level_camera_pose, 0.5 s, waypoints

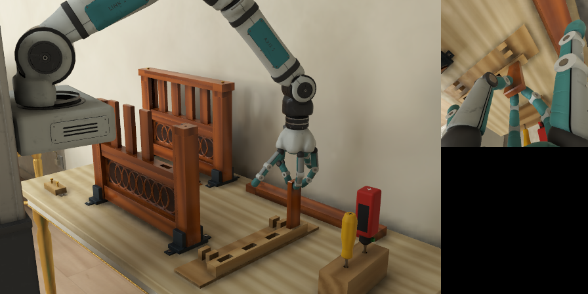R 192 485 1246, -1 100 0, 67 0 -74, 23, tips 0 -18 147, 109 -35 133, 12 17 146, -12 16 146, -112 -37 129. Base. Camera 650, 0 30 95, 100 1 0
R548621562499600500567500426023t500500500i500500500m500500500r500500500l500500500 B500500500

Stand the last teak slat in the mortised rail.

R548622561500600500567500426012t500504499i504499496m496494500r502498499l501500500
